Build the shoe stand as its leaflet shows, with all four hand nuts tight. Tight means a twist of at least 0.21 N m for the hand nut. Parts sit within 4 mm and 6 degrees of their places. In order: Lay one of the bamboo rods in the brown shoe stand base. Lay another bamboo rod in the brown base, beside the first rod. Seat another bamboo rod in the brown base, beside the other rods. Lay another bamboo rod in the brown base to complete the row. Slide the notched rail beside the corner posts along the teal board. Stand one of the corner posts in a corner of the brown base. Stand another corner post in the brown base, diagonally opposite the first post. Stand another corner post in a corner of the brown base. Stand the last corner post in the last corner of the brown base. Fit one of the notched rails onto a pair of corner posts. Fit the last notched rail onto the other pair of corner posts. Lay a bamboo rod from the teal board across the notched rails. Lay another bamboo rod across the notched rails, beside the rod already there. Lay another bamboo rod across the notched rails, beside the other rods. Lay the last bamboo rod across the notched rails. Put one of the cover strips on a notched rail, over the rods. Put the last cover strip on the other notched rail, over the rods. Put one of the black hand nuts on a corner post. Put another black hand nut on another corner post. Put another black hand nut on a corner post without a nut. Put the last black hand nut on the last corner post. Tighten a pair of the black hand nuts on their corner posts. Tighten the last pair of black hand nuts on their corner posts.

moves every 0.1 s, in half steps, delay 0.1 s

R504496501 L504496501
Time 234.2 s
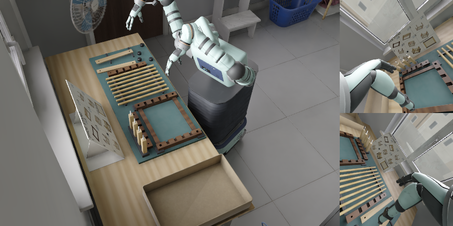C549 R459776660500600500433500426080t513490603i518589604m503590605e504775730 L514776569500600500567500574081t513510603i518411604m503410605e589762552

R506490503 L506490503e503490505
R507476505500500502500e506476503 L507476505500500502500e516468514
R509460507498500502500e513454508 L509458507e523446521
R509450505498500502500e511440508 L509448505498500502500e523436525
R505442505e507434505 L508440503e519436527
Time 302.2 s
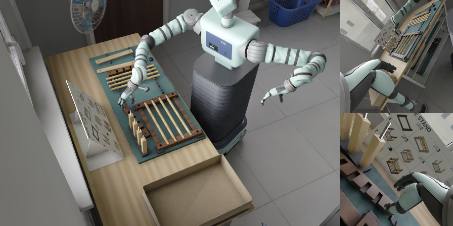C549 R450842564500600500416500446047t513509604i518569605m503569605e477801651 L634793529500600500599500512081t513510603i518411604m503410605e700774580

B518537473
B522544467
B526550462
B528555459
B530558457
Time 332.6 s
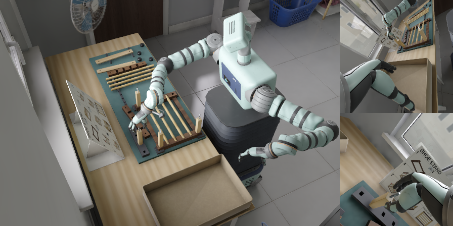C549 R472823507500600500410500455038t513514605i518564605m503565605e503792592 L598794445500600500597500474081t513510603i518411604m503410605e679774472

R502528502
R500530502
R500526502
R502514502
hold
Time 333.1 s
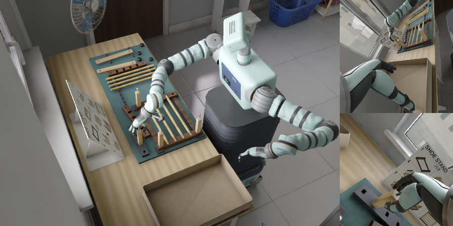C549 R472830507500600500411500455038t513514605i518564605m503565605e504795592 L598794445500600500597500474081t513510603i518411604m503410605e679774472

hold
R501498504
hold
Rt500512500i500495501m500495501
R502496502t499510501i501495501
Rt499510500m500495501
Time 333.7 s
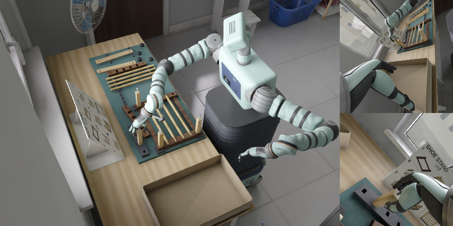C549 R472831507500600500411500455031t513519605i518562606m503563606e504796592 L598794445500600500597500474081t513510603i518411604m503410605e679774472

Rt500511500i500495501m500495501
Rt501509499i500495500m500494500
Rt501507499i499494500m500494500
Rt501512497i499492499m500493499
Rt502515496m500493499
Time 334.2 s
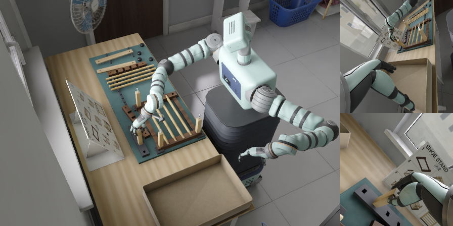C549 R472830507500600500411500455018t512527606i519558607m503557607e504796592 L598794445500600500597500474081t513510603i518411604m503410605e679774472

Rt501516496m500492499
Rt501516496
Rt500516496
hold
hold
R502482502
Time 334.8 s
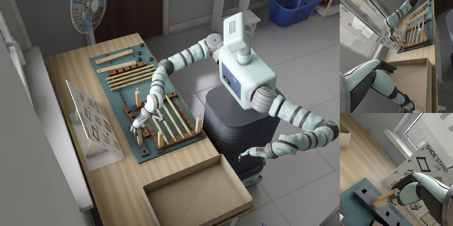C549 R472830507500600500411500455017t512528606i518558607m503557609e504796592 L598794445500600500597500474081t513510603i518411604m503410605e679774472

R501464504
R508454517500494500500
R516452532500486500500
R528466560498472500500
R541482586498458500500
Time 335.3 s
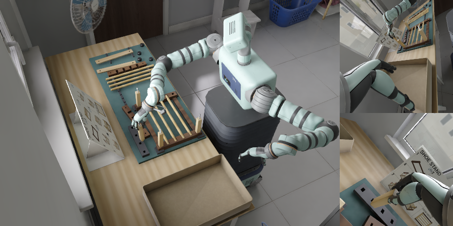C549 R474821512500600500415500448017t512528606i518558608m503557609e502793596 L598794444500600500597500474081t513510603i518411604m503410605e679774472

R545488599500452500500
R547490601500452498500
R549492599500452498500
R549492599500452498500
R547492599500452498500
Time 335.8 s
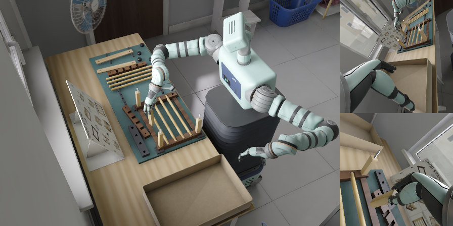C549 R487819538499600498445498416017t512528606i518558608m503557609e497798626 L598794445500600500597501474081t513510603i518411604m503410605e679774472

R547492601500450498500
R547494601500450498500
R547494601500452498500
R549494599502452498500
R547494599502452498500
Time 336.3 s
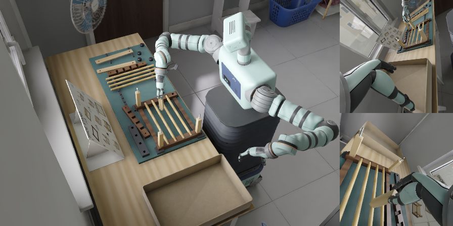C549 R501818567499600497492497400017t512528606i518558608m503557609e506798661 L598794445500600500597501474081t513510603i518411604m503410605e679774472

R547494599500450498500e553490586
R547494599500450498500e558490580
R547496597500452500500e559484571
R544500591500456500500e558486560
R532516563502468498500
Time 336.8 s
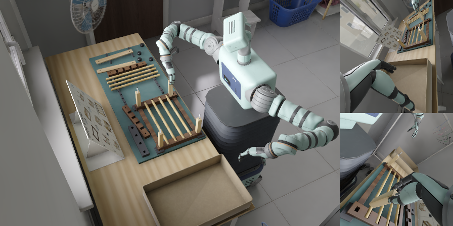C549 R513817593500600496536496407017t511528606i518558608m503557609e522795682 L598794445500600500597500474081t513510603i518411604m503410605e679774472

R518528535502482498500
R508520515
R503506506
hold
hold
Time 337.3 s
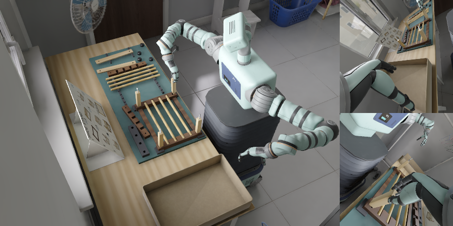C549 R515821598501600497543497410017t511528606i518558608m503557609e526797685 L598794445500600500597500474081t513510603i518411604m503410605e679774471

R501496504498498502500
R501496504495498505500
R501496504493498507500
R503498506493498505500
hold
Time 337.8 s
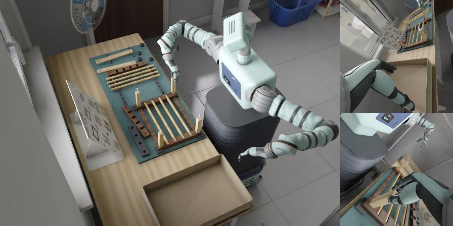C549 R515821598497600493545495411017t511528606i518558608m503557609e527798686 L598794445500600500597500474081t513510603i518411604m503410605e679774471

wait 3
R502496500
hold
R502498500
hold
hold
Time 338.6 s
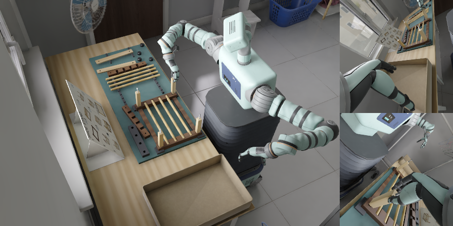C549 R515821598497600492545494411017t512528606i518558608m503557609e528799686 L598794445500600500597500474081t513510603i518411604m503410605e679774471

hold
R502498502498502502500
R502502502
R502508502
R502512502
R500516500
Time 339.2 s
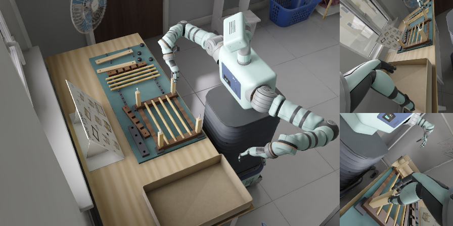C549 R515823598496600491544494410017t511528606i518558608m503557609e529800687 L598794445500600500597500474081t513510603i518411604m503410605e679774471

R500516500500500502500
R502508502
hold
hold
hold
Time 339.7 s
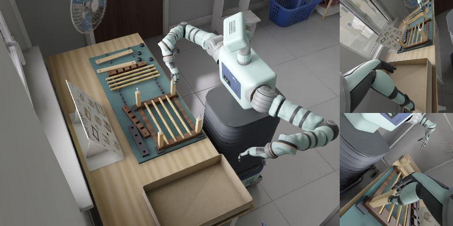C549 R515826598495599491544494411017t511528606i518558608m503557609e530802687 L598794445500600500597500474081t513510603i518411604m503410605e679774471

Rt501492500i500505500m500505500
Rt505490500i500507500m500507500
Rt509491500i500506500m500505499
R502498500t504491499i500505499m500505498
Rt498492499i500504499m500504499
Rt495493498m501503498
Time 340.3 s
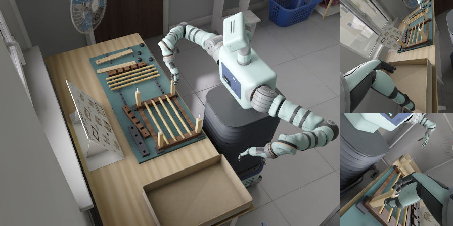C549 R515826598495599491544494410032t518518606i518564607m503563608e530802687 L598794445500600500597500474081t513510603i518411604m503410605e679774471

R502498502t496496499i500501499m501501498
Rt498499499
Ri500499499
hold
hold
R484484484500514498500t499497500i500503500m500503500
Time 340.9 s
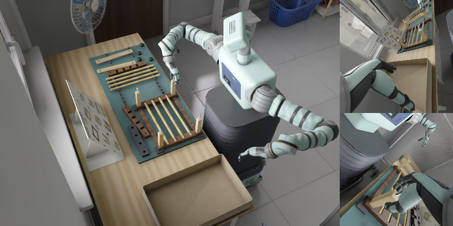C549 R515826598495599491544494410040t513513604i518566606m504565605e530803687 L598794445500600500597500474081t513510603i518411604m503410605e679774471

R464476465501528496500
R448492449501540496500
R436514437501550496500e456520456
R432526432501554496500e455532445
R430530432501556496500e457534442
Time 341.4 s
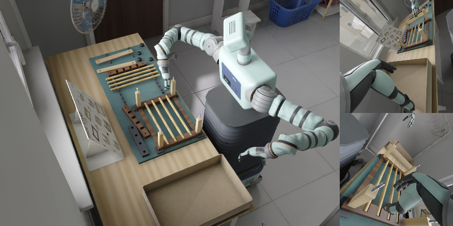C549 R502826586497600494512494401045t512510604i518569606m504568605e521802679 L598794445500600500597500474081t513510603i518411604m503410605e679774471

R430532432500556498500e460534436
R432532432500554498500e463534430
R433530430500556500500e466534425
R433532430500556500500e469534417
R432532432502554500500e472530411
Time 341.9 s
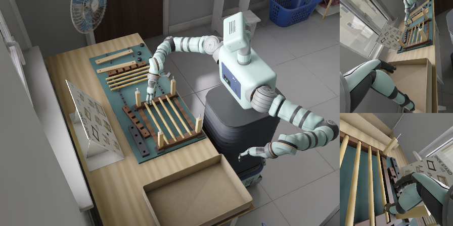C549 R483836567499600497461497408046t512510604i518569606m504568605e510810661 L598794445500600500597500474081t513510603i518411604m503410605e679774472

R430532432502554500500
R432532432502554500500
R438530439502552500500
R454530453502540502500
R472530470501526504500
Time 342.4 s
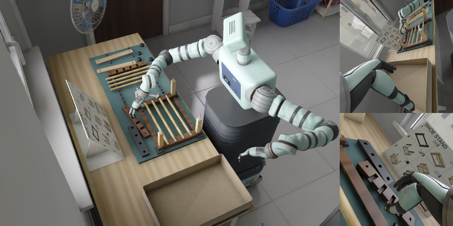C549 R465845549501600500422501437046t512510604i518569606m504568605e504816636 L598794445500600500597500474081t513510603i518411604m503410605e679774472

R487518488
hold
hold
hold
hold
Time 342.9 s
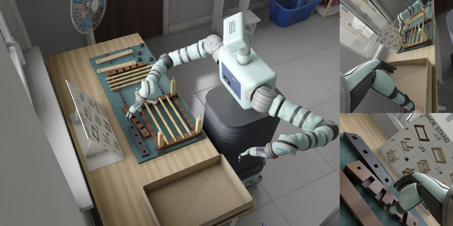C549 R462849546500600500418500443046t512510604i518569606m504568605e504818630 L598794445500600500597500474081t513510603i518411604m503410605e679774472

R500512502498502500500
R500526502
R502528502
R501524504
R499512504500500500500
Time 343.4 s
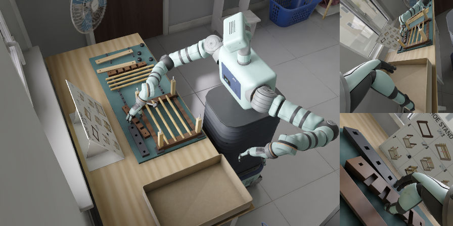C549 R462854546500600500417500444046t512510604i518569606m504568605e505820630 L598794445500600500597500474081t513510603i518411604m503410605e679774472

R500502502
R502498502
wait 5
R499496504
hold
hold
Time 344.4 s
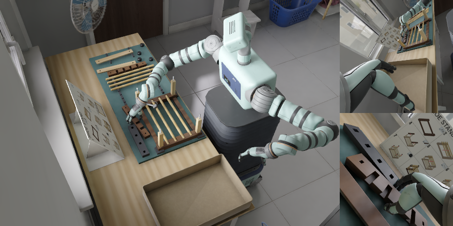C549 R462856546500600500417500444046t512510604i518569606m504568605e506821630 L598794445500600500597500474081t513510603i518411604m503410605e679774472

hold
Rt500514500i500490500m500491500
Rt500515500i500491500
Rt500514500i500491500m500491500
Rt501515499i500492500m500492500
Rt501519497i499491499m500491499
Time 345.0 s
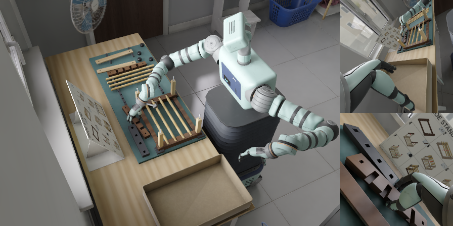C549 R462856547500600500417500444031t512518605i518561606m504561606e506821630 L598794445500600500597500474081t513510603i518411604m503410605e679774472

Rt501522496i499490499m499491499
Ri499490498m499490498
Rt500522496
R500500502
Rt500523495
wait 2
R500482502
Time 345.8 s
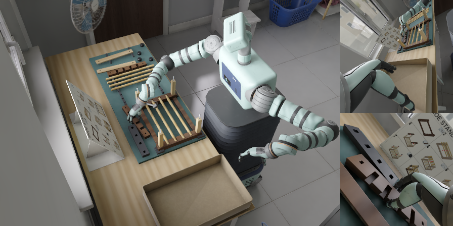C549 R462855546500600500417500444028t511518607i518560607m502560607e506821630 L599794445500600500597500474081t513510603i518411604m503410605e679774472

R500464502
R506448499500494500500
R515440496500484500500
R532442488500464500500
R545444480498446500500
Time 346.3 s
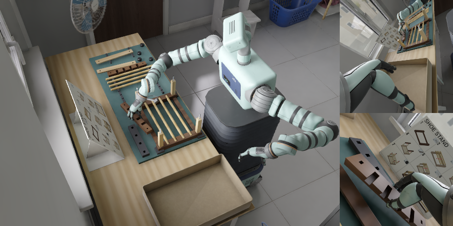C549 R464845545500600500423500436028t510519606i518560607m502560608e503817630 L598794445500600500597500474081t513510603i518411604m503410605e679774472

R554446473498438500500
R560446472500436500500
R567446469500434500500
R571446465500434500500
R576446464500436500500
